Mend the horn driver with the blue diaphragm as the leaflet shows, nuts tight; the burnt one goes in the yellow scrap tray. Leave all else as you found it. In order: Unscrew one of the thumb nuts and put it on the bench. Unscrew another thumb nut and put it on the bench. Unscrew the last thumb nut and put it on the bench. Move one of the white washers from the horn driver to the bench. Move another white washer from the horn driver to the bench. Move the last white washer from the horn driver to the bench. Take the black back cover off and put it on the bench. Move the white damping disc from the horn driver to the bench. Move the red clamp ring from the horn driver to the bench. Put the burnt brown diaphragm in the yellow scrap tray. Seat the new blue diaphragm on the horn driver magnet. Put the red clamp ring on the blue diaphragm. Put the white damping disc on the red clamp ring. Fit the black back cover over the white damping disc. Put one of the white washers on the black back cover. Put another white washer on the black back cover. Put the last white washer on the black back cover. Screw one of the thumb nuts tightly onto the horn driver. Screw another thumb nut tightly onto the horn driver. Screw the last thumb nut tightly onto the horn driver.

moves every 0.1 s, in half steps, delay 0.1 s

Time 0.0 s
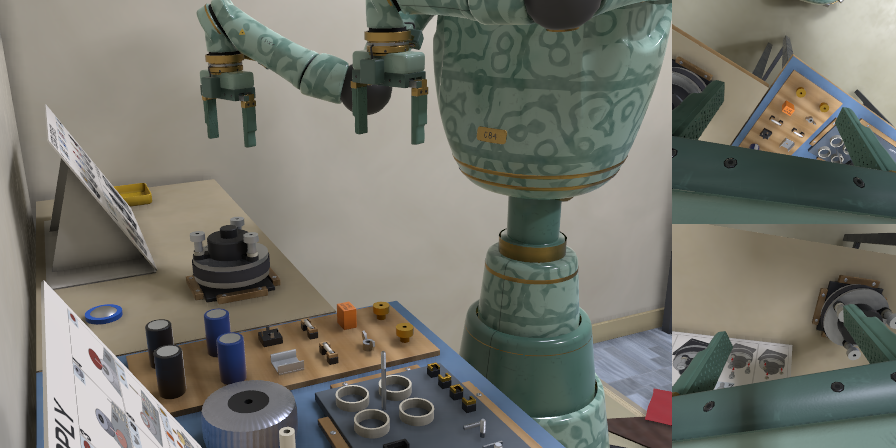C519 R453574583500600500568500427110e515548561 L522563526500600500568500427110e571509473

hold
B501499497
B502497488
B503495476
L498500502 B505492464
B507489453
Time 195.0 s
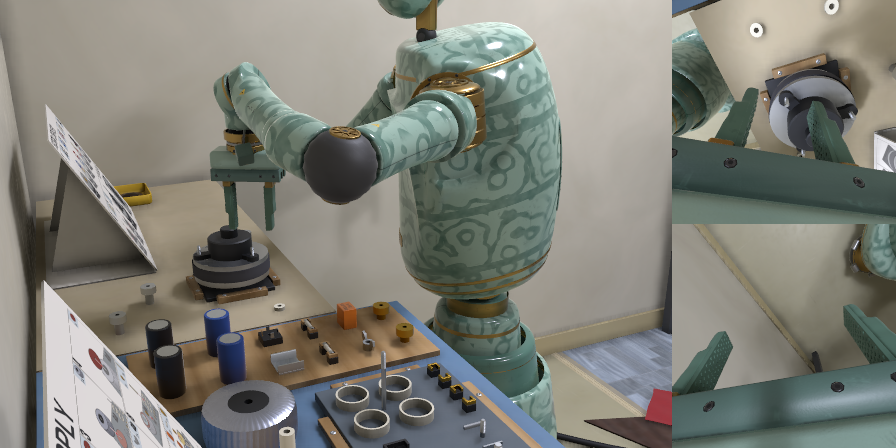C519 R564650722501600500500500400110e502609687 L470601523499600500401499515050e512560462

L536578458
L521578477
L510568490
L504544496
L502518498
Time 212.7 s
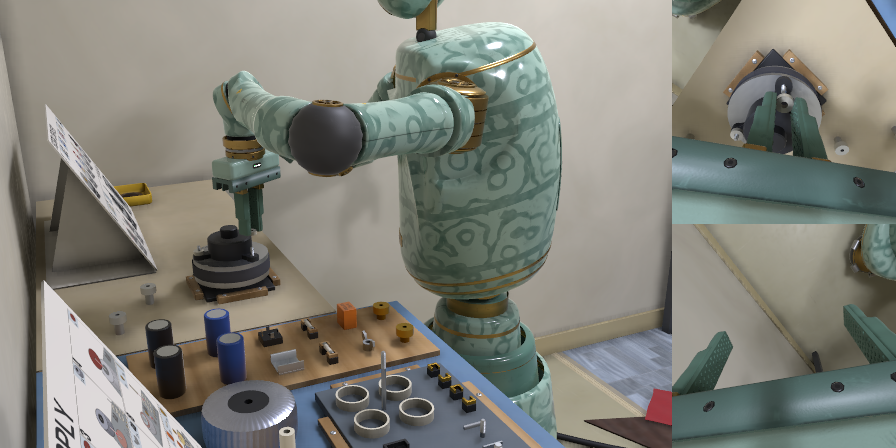C519 R564650722501600500500500400110e502609687 L465604534499600500438499421016e499551470

L498532502
L500524502500500500500
L502520500
L500518500
L500516500
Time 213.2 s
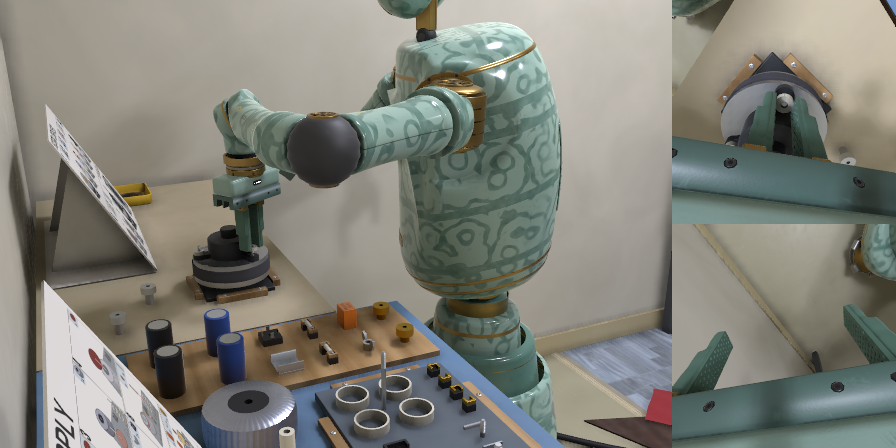C519 R564650722501600500500500400110e502609687 L465611534500600500438499421016e499554470

L500514500
hold
hold
hold
L502502500500500500524
hold
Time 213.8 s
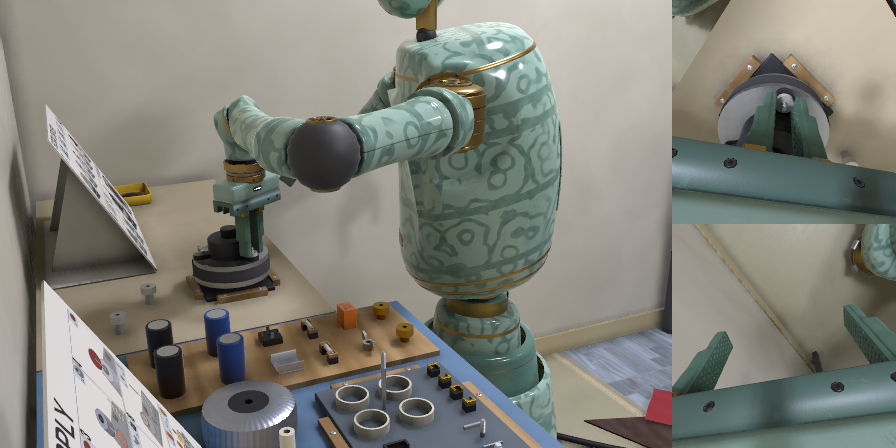C519 R564650722501600500500500400110e502609687 L465612534500600500438499421017e499555470

hold
hold
L500484500
L500458498
L497442514500508500500
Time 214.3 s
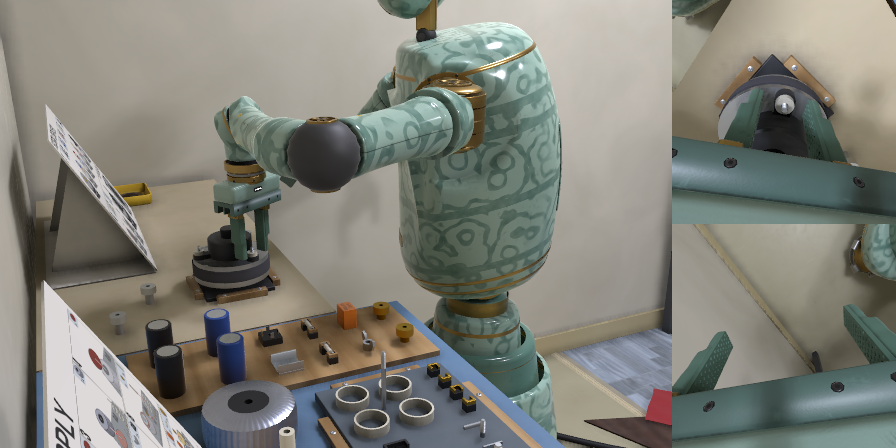C519 R564650722501600500500500400110e502609687 L465611534499600500438499421040e499554470

L494440542500522500500
L487456573500534498500
L482478595498538498500
L481494607500538500500
L481500609500538502500e434506593
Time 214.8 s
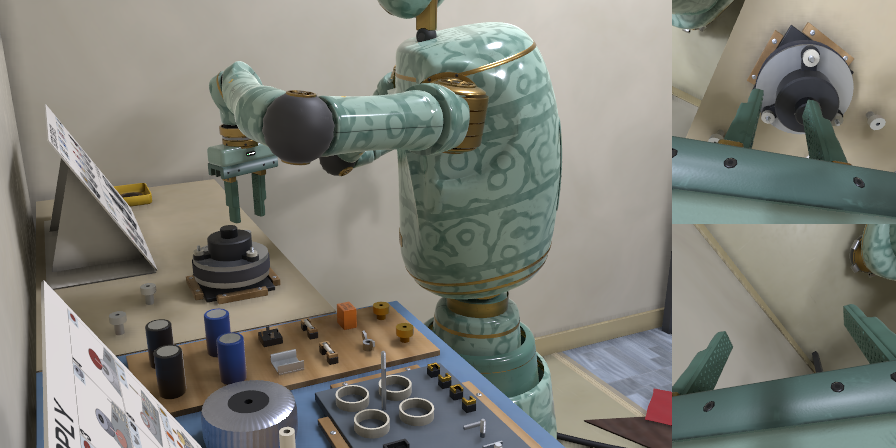C519 R564650722501600500500500400110e502609687 L461600550500600499421500439040e485548486

L483500607502538500500e442514595
L483500609502538500500
L481502609502536502500
L481504607502536502500
L484520589502538502500
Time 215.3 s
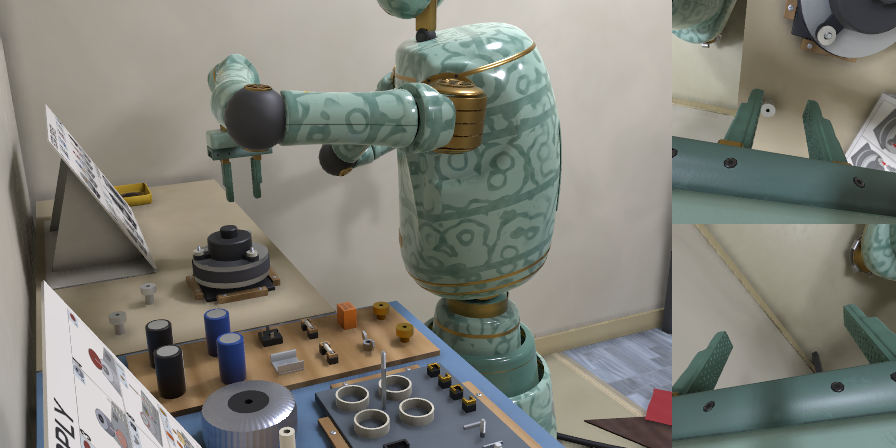C519 R564650722501600500500500400110e502609687 L456600579500600499405500469040e472550512

L491550556502538502500
L495568524502538502500
L498566506502536500500e502570508
L500546502500528500500
L502520500500514502500
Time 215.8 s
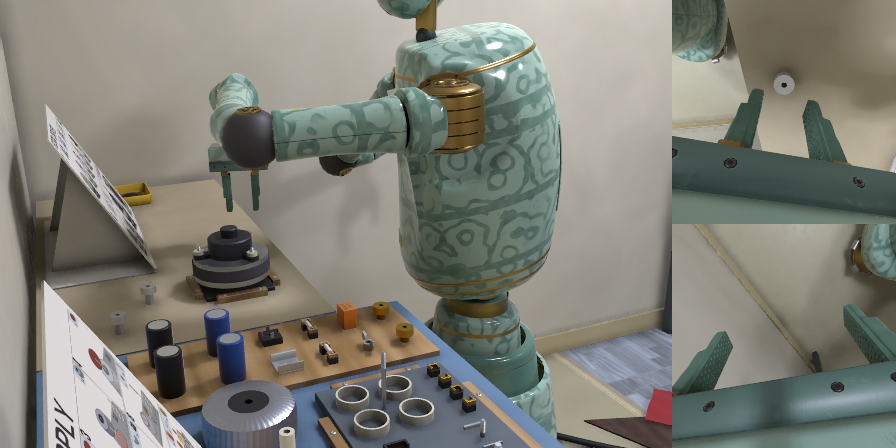C519 R564650722501600500500500400110e502609687 L454613590501600499400501502040e471564520

hold
L500500498
hold
L500510498
L502524498
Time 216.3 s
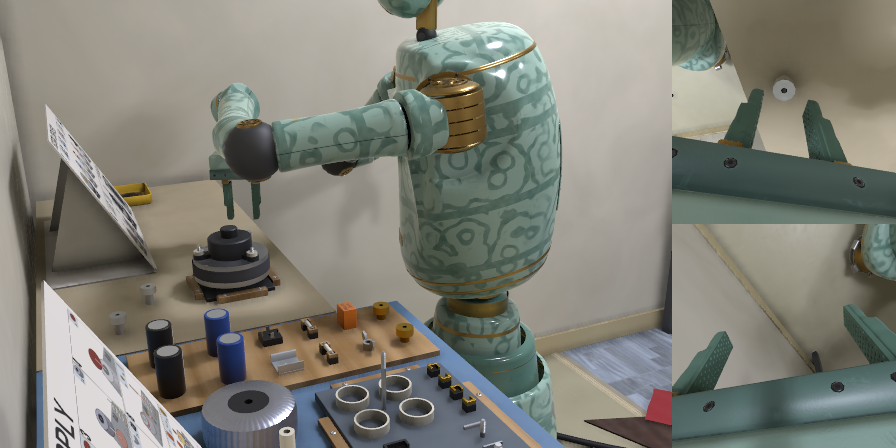C519 R564650722501600500500500400110e502609687 L454615590500600499400500506040e471565520

L502534498
L500532498
L500526500
L502520500
L500514500
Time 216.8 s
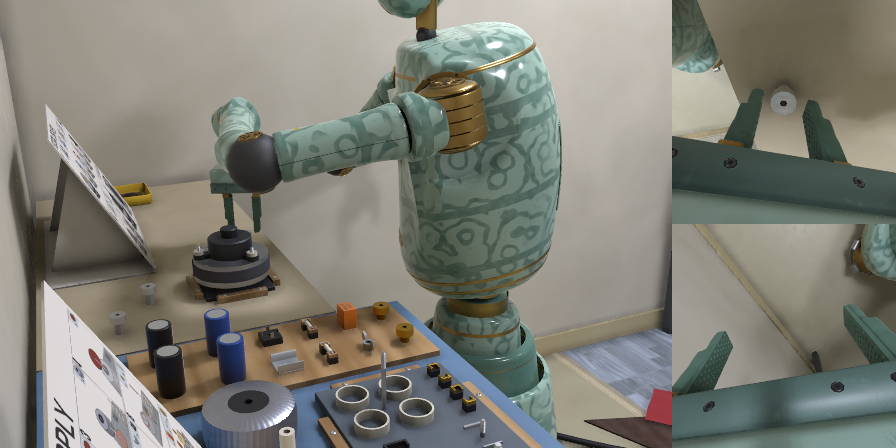C519 R564650722501600500500500400110e502609687 L454623589500600499400500506040e472571520

hold
hold
L502498500
hold
L502498500500500500460
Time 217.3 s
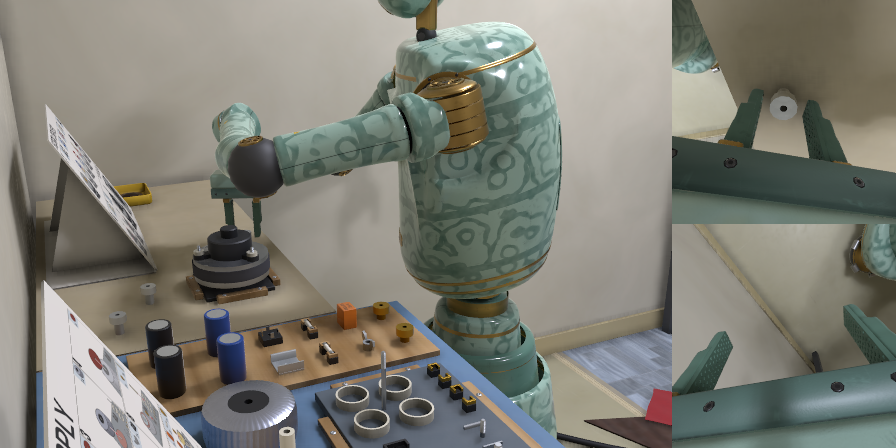C519 R564650722501600500500500400110e502609687 L454624589500600499400500506040e472571520

hold
hold
hold
L500486500
L500466500
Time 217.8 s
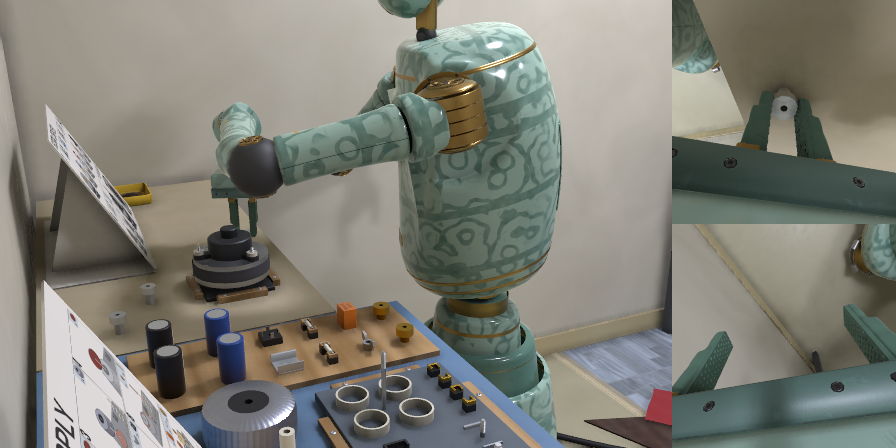C519 R564650722501600500500500400110e502609687 L454624589500600499400500506023e472571520

L502448498500480500500
L502436494500442500500
L501430488500412500500e497426484
L501428478500402500500
L502434464500402500500
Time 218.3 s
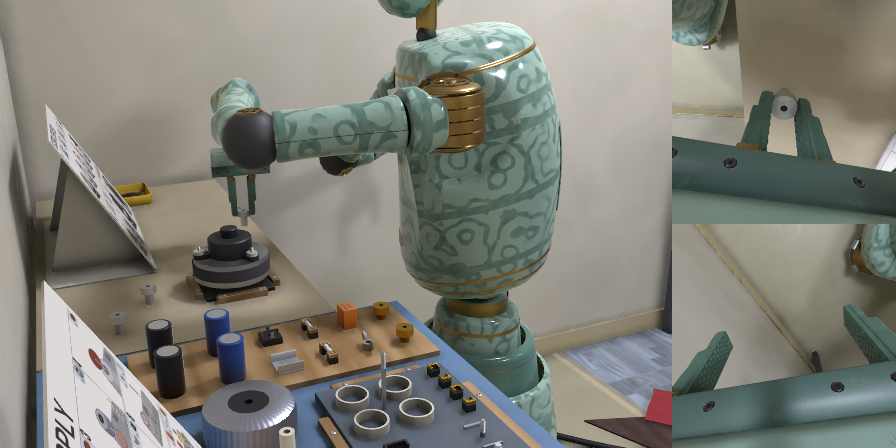C519 R564650722501600500500500400110e502609687 L455609588499600500408499461023e471554517

L504444452500402498500
L503456440500402498500
L503470430500404498500
L505480426498402500500e531460439
L505488426498402500500
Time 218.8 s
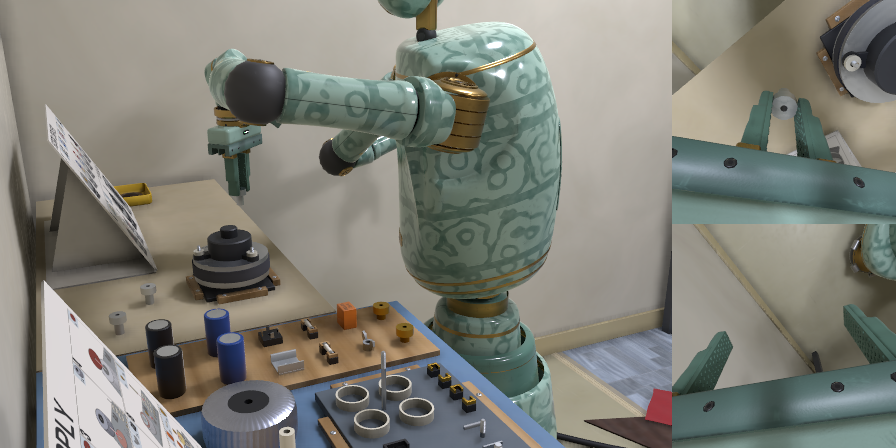C519 R564650722501600500500500400110e502609687 L455597573499600500472500404023e478538502

L503494432498402500500
L503496440500402500500
L504502452500410500500
L502510466500426500500
L501514480500448500500
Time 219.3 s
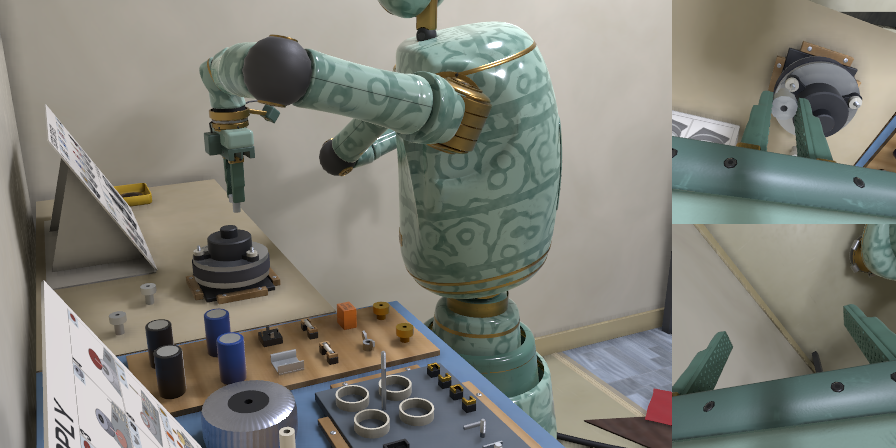C519 R564650722501600500500500400110e502609687 L456596558499600500549500413023e484532493

L502508492500476500500
hold
L500498500
hold
L500508500500500500500
L500522500
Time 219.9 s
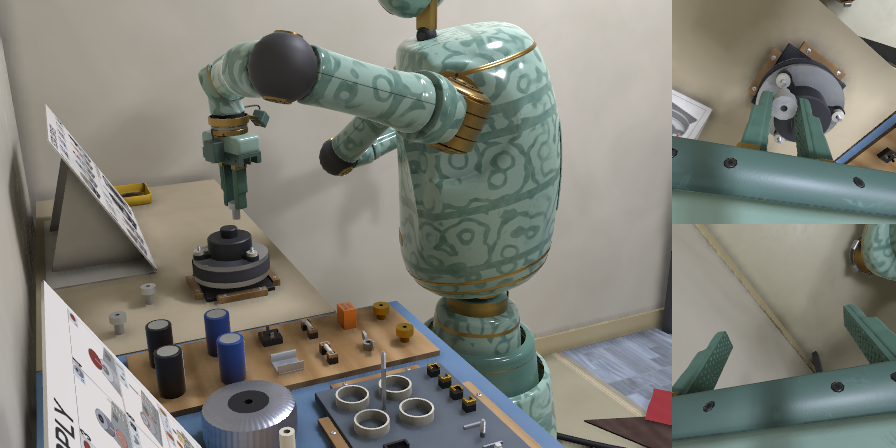C519 R564650722501600500500500400110e502609687 L456598556500600500568500426023e486531491

L500530500
L502526500
L502518500
L502514500
L500510500500524500500
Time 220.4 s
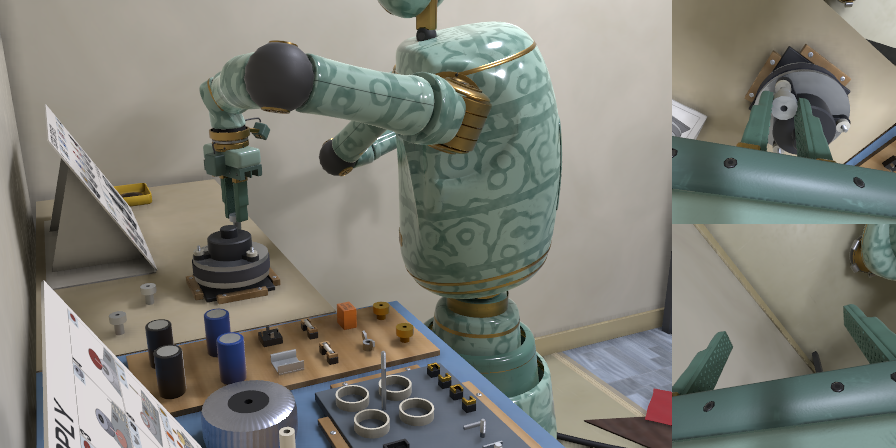C519 R564650722501600500500500400110e502609687 L456604556500600500568500426023e484534491

L500504500500570500500
L500502500500604500500
L500502500500614500500
L500502500500616500500
L500502500500618500500
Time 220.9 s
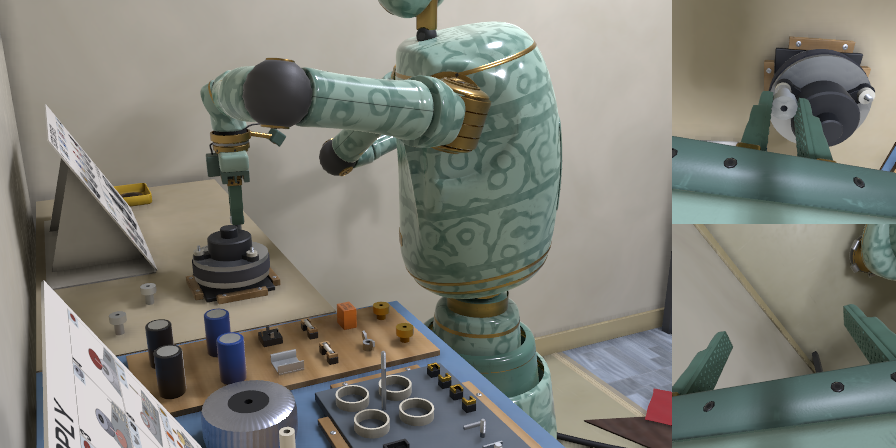C519 R564650722501600500500500400110e502609687 L456605556499600500500500400023e483542489

L500502500500618500500e496544494
L500502500500618498500
L500502500500616498500
L500502500500616500500
L500502500500618500500
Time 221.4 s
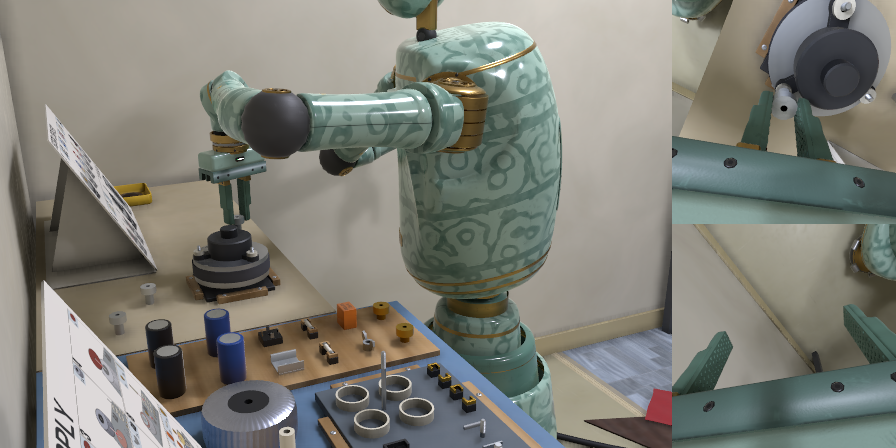C519 R564650722501600500500500400110e502609687 L456605556500600499413499451023e482551489

L500502500500618500500
L500502500502618500500
L500502500500616498500e498544502
L500502500500616500500
L500502500500618500500
